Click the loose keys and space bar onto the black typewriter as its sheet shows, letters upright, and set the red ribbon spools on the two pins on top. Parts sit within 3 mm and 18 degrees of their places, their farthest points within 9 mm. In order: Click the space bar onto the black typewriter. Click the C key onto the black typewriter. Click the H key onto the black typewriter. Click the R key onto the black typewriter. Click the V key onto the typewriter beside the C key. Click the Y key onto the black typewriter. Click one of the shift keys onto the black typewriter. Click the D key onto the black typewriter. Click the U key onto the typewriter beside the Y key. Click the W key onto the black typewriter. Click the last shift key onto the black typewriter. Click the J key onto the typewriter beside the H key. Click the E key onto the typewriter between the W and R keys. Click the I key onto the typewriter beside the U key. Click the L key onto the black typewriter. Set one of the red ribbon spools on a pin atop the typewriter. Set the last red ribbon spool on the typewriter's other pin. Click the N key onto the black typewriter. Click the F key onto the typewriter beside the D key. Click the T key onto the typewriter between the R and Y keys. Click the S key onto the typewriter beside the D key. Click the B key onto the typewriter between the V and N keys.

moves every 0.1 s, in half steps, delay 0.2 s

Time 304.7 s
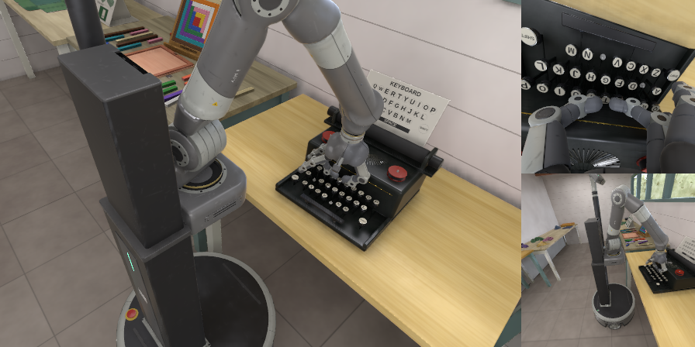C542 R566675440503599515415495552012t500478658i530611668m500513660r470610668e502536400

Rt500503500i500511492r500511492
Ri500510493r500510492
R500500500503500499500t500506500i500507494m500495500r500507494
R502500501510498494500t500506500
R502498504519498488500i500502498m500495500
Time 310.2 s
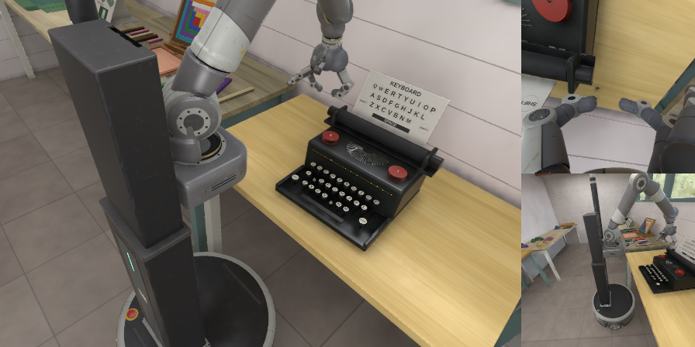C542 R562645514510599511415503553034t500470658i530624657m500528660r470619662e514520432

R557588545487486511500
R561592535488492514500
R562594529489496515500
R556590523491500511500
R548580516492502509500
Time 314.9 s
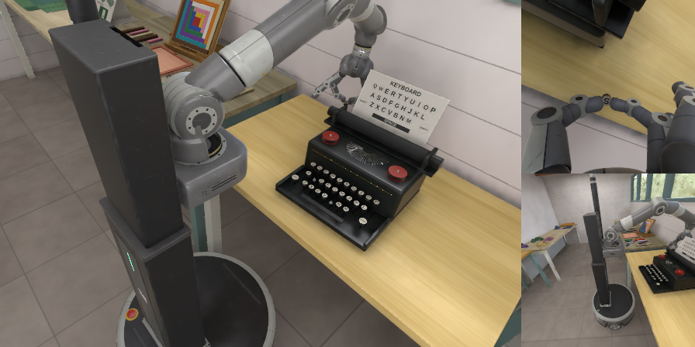C542 R583655529491599492408495539009t500480658i530611667m500513660r470614666e538553457

R412426465499506502500
R397452454499508502500
R391476444499508502500
R395492435498508503500
R405502420498510503500
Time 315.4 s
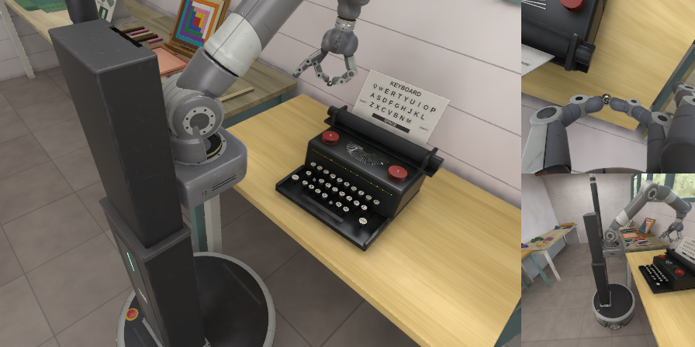C542 R558637518491599493410495544009t500480658i530611667m500513660r470614666e522528444

R420508407499510502500
R441518394499510502500
R462528386499510502500
R485542385499510502500
R502554388499508502500
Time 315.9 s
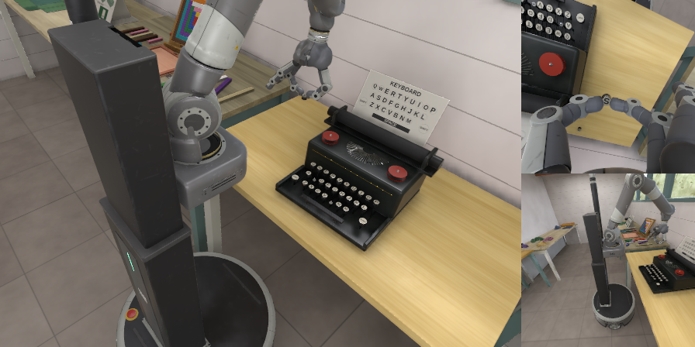C542 R539640495490599493415495552009t500480658i530611667m500513660r470614666e507516431

R514562392499508502500
R522566397499508502500
R526570402499506502500e542516471
R530572409498504499500
R527568421498504499500
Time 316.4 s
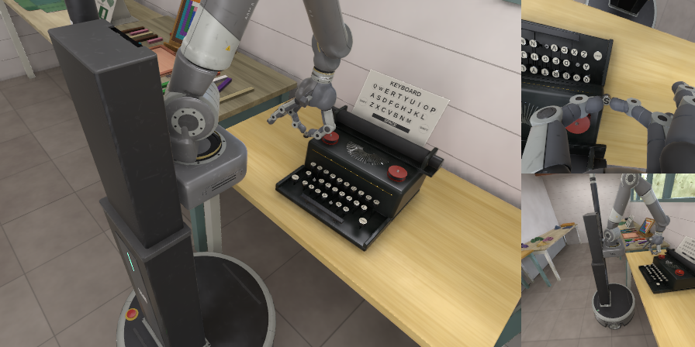C542 R543658462488599494419494559009t500480658i530611667m500513660r470614666e507514420

R523560437498504499500
R516550456
R512538472
R506524485
R503512495
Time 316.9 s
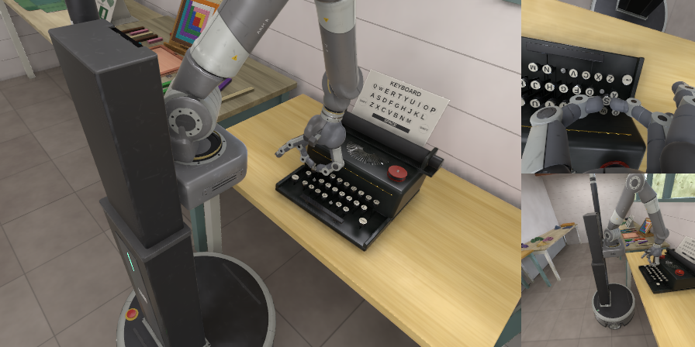C542 R548673447488599494421494561009t500480658i530611667m500513660r470614666e517520416

R501506498500502500500
hold
hold
hold
hold
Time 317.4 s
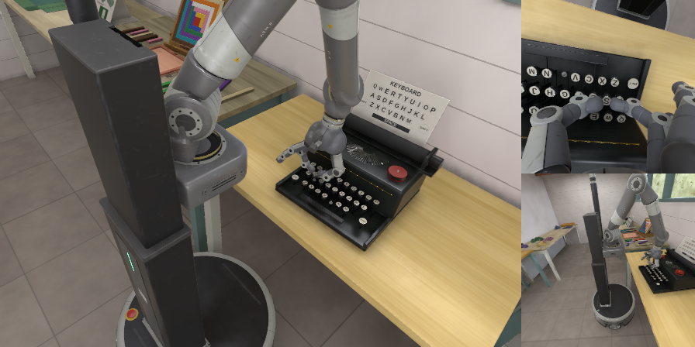C542 R549676446488599494421494561009t500480658i530611667m500513660r470614666e520522416

R501502503500496500500
R501506505498492499500
R501508505498494499500
R501508503500496500500
R500508500
R500510500
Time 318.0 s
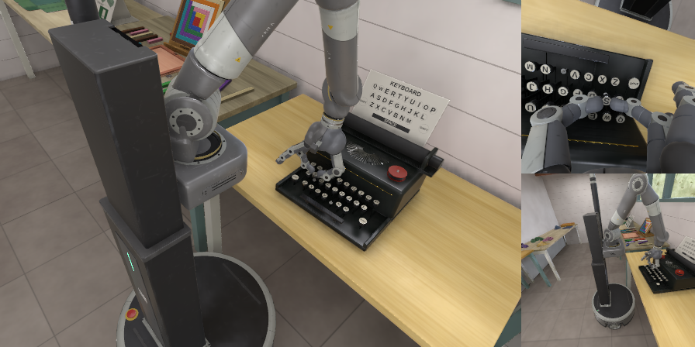C542 R549677447489599493419495558009t500480658i530611667m500513660r470614666e522523418

hold
hold
hold
R501500498t500502499
Rt500501500m500499499r500501499
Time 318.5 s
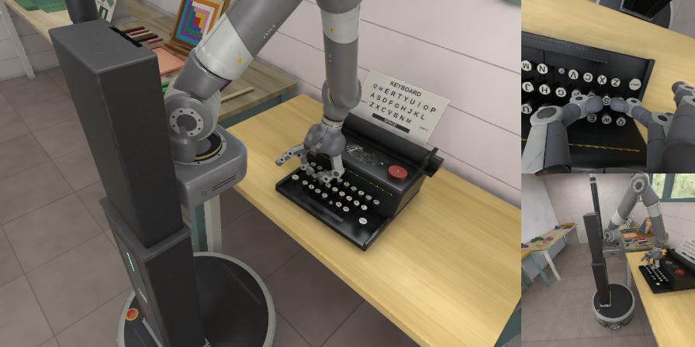C542 R549679447488599493419495558009t500480658i530611667m500513660r470614666e523524418

R500498500t500499500m500501500r500501500
R500496500t500498500m500502500r500501500
Rt500496500m500504500
Rt500499500i500506496m500505500r500505496
Rt500501500i500509494r500507494
Ri500509493m500502500r500509493
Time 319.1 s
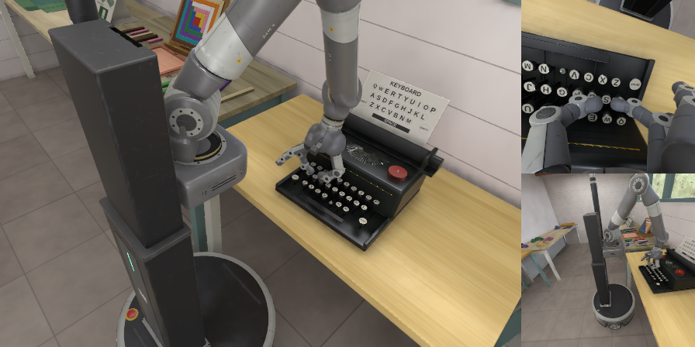C542 R549678447489599493419495558014t500478659i530611667m500515660r470614666e522523418

R500500500501500498500t500506500i500509493m500495500r500509492
R500500500506502494500t500506500
R498500499508504491500m500495500r500504496
R499500497510506490500t500504499m500494499r500502498
R501500498510506490500t500504500m500495500
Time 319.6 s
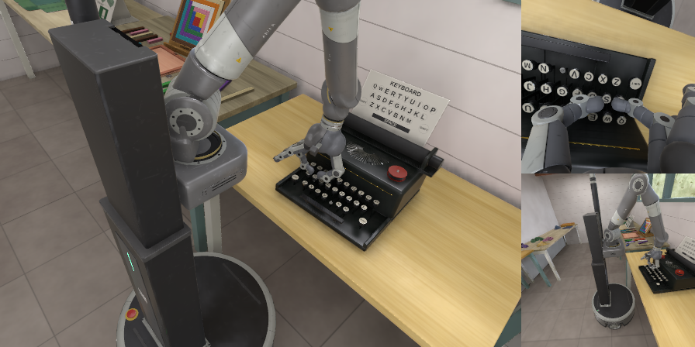C542 R549678447490599495419495558009t500482659i530624658m500514660r470623659e522523417

R501504498507504492500t500504500m500495500
R498512499t500504500
R499514502t500502499m500499499
R499514502t500501499i500497502m500498499r500497502
Ri500495504r500495504
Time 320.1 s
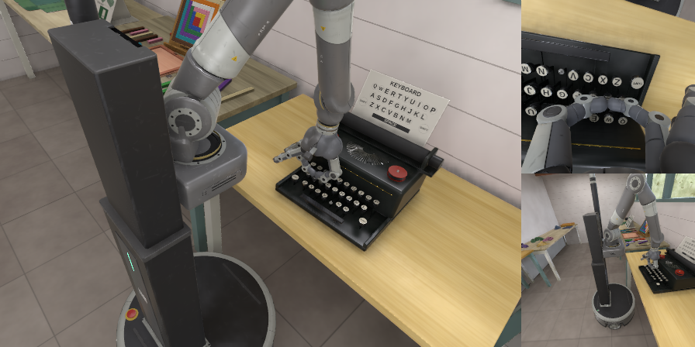C542 R549679446498600502421497561000t500488658i530625657m500508660r470624657e519521416

Ri500494505m500497500
R499502502r500497503
R499494502i500496503r500497503
R499494502t500501500i500497502r500496503
Ri500498502r500496503
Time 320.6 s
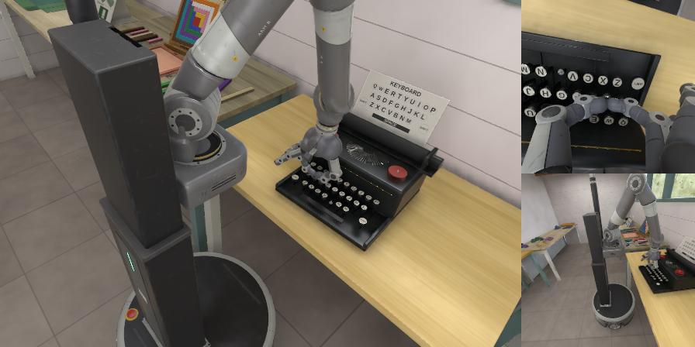C542 R549679446498600502421497561000t500487657i530619662m500508659r470620661e519521416

Ri500499501
hold
R500498500
R500486500t500497500i500502498m500504500r500502498
R500468500t500488502i500506495m500513500r500506495
R498438503t500484502i500509493m500519500r500509493
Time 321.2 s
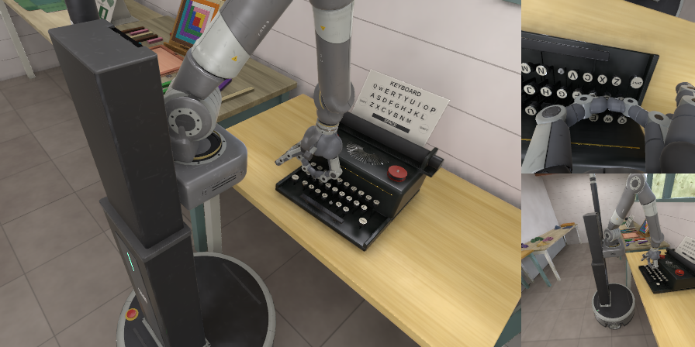C542 R549678447497600502421497561000t500487658i530615664m500508660r470615664e518520415

R497412510500502500500t500485501m500516500r500506495
R493392524t500491500r500504497
R489386540502502501500
R485394563502504501500t500498499
R482410584502506501500
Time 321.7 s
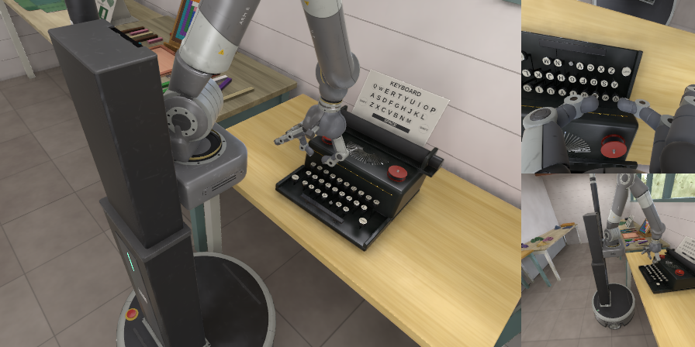C542 R548656450498600502421498562032t500471659i530625657m500527660r470624657e495509414

R479436604502506501500
R480460618502506501500
R487480626503508499500
R497494630503510499500
R508502630503510499500
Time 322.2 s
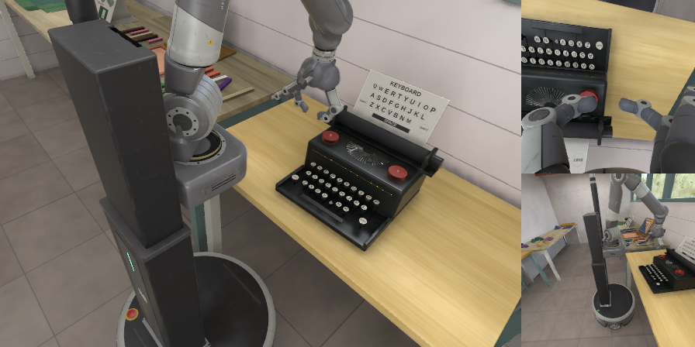C542 R543638473499600503425497566034t500470658i530625657m500528660r470625657e487508419

R522506626504510498500
R541516616505510499500
R558528607505510499500
R574542596504510498500
R584554583505508496500
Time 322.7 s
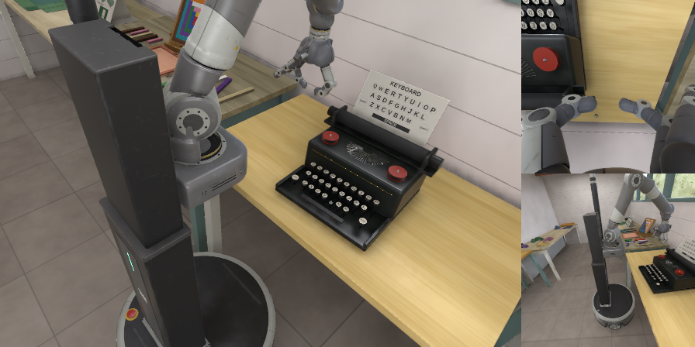C542 R549639511500600505432497574034t500470658i530625657m500528660r470625657e513520435

R588566567505508496500
R591574555505508496500
R593580547505506496500e566586542
R592584541504506498500
R590588536504506498500
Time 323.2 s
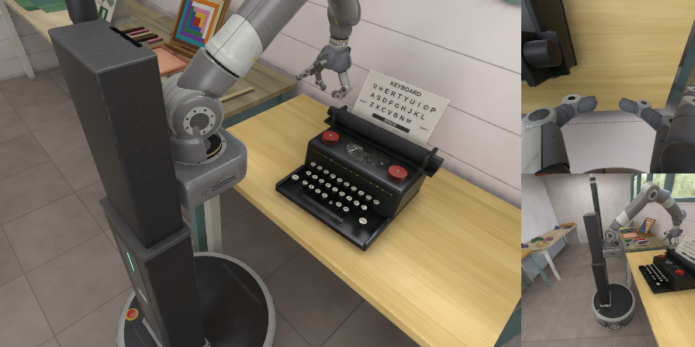C542 R572656531502600506439496579034t500470658i530625657m500528660r470625657e532542451

R585588533505504496500
R576580525505504496500
R563572518
R546558513502502497500
R531544506
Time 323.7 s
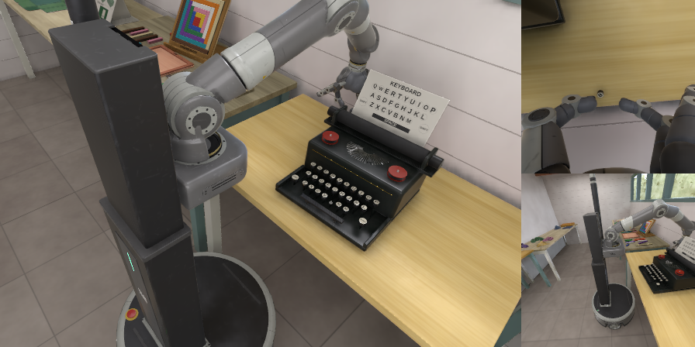C542 R594679541503600508443495582034t500470658i530625657m500528660r470625657e543568462

R518526501
R507514500503500499500
R503504499
hold
hold
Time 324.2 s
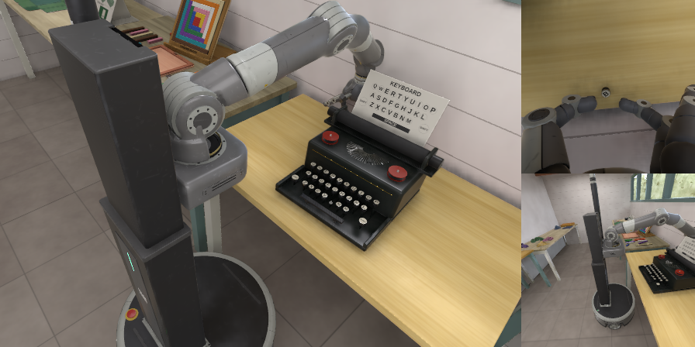C542 R600688542504600509444495582034t500470658i530625657m500528660r470625657e545575464

hold
hold
R500508500t500506500m500495500
R501516498
R503522499m500495500
R503524499t500503500m500495500
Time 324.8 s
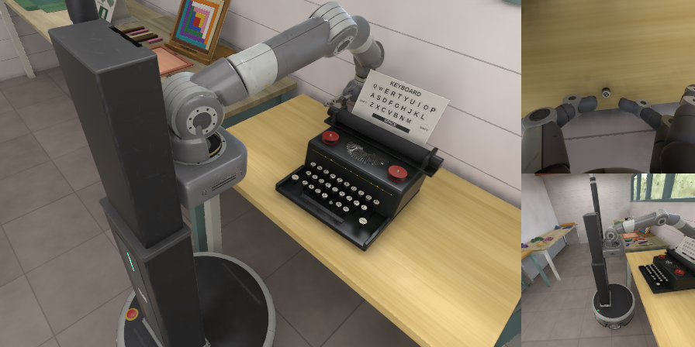C542 R600690542504599509443495582028t500473658i530625657m500524660r470625657e545576464

R500520500t500502500m500495500
R500512500t500502500m500495500
Rt500503500m500495500
Rt500504500m500495500
Rt500504500m500495500
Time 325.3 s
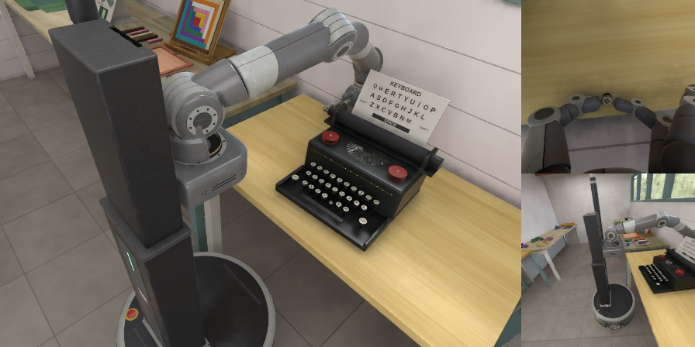C542 R600694542504599509443495582018t500476658i530625657m500518660r470625657e546579465

Rt500505499m500495500
Rm500495500
Rt500500499m500499499
Rt500501499i500497502m500497498r500497502
Ri500495504r500495504
